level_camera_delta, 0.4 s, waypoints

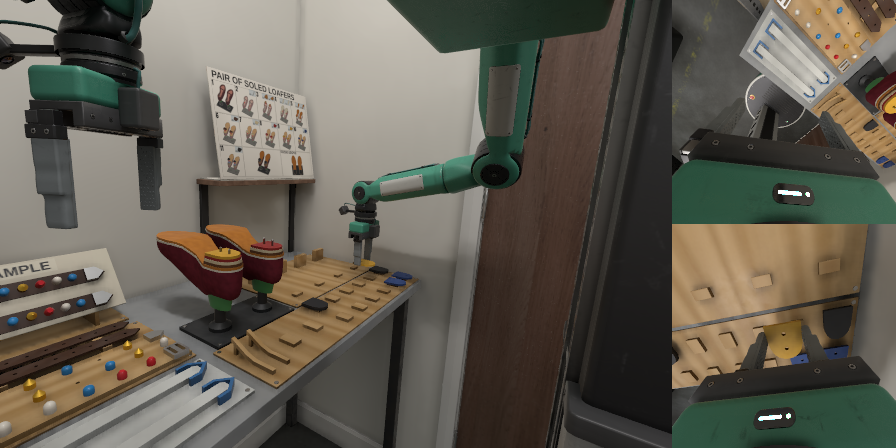R 95 286 993, -1 100 0, 56 0 83, 50. L -226 52 336, 0 100 0, 7 0 100, 110. Base. Camera 353, 1 18 98, 100 -5 0

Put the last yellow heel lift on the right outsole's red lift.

R413419413500499500490 L499500500500500500500 B500500500
